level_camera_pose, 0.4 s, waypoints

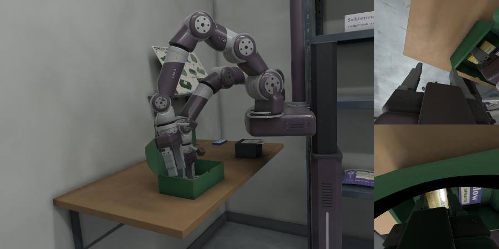R -32 403 1121, 1 100 1, 56 -1 83, 49. L -57 298 962, 16 99 -5, 31 0 95, 70. Base. Camera 433, -1 16 99, 100 8 0
R492601530501600501556499583049 L486574491516599495531500595070 B500500500

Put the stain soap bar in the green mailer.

R492604530500600500556500583064
